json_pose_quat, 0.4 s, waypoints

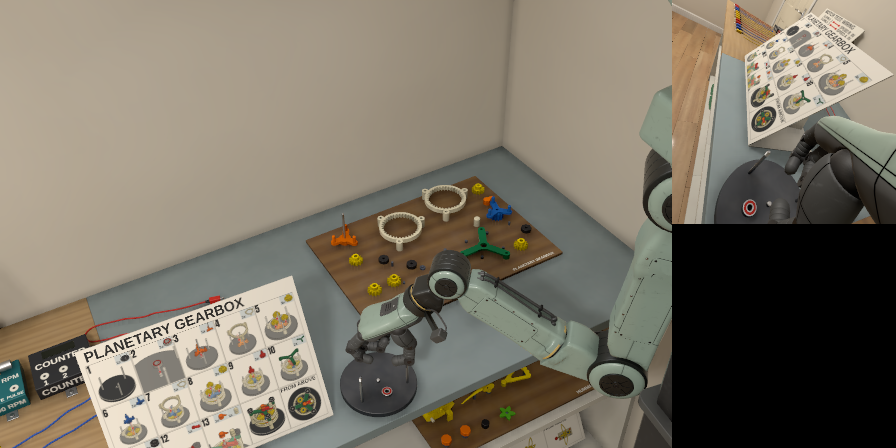R 317 398 94, -2 2 -100, 45 89 1, 20, tips 22 29 129, 23 83 131, 8 52 90, -13 49 80. Base. Camera -620 694 1271, 75 -18 -64, -30 -95 -8
{"arm": {"position": [0.317, 0.398, 0.094], "rotation": [0.010, -0.231, -0.973, -0.007], "gripper": 0.020, "thumb": [0.022, 0.029, 0.129], "index": [0.023, 0.083, 0.131], "middle": [0.008, 0.052, 0.090], "ring": [-0.013, 0.049, 0.080]}, "base": [0.000, 0.000, 0.000]}

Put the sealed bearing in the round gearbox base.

{"arm": {"position": [0.306, 0.395, 0.042], "rotation": [-0.004, -0.310, -0.951, -0.007], "gripper": 0.018, "thumb": [0.022, 0.030, 0.129], "index": [0.023, 0.082, 0.131], "middle": [0.008, 0.053, 0.090]}}
